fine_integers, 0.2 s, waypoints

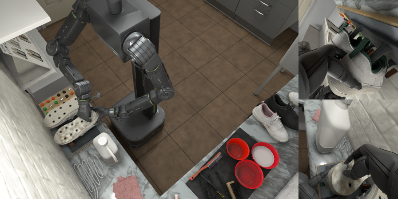R 395 125 184, -8 0 -100, 76 64 -6, 6, tips 6 26 104, 15 51 106, 5 38 52, -8 36 47, -18 35 42. L 390 93 124, 100 0 7, 0 100 1, 66, tips 13 7 104, 17 -69 106, 4 -73 106, -10 -75 102, -23 -72 92. Base. Camera 463 710 1271, -32 -37 -87, -76 65 0
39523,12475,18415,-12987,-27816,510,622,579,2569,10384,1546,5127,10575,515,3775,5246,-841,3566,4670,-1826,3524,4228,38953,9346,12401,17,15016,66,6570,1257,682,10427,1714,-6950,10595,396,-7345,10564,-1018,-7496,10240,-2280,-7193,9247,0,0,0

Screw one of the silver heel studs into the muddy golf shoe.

39523,12475,18815,-12982,-27836,534,834,579,2369,10384,1446,5327,10575,515,3779,5240,-795,3445,4793,-1769,3458,4274,38954,9330,12430,-8,15014,51,5093,1246,-2610,10625,1731,-5294,10268,357,-5959,10333,-1037,-7095,10218,-2313,-6962,9286,1,-8,-2
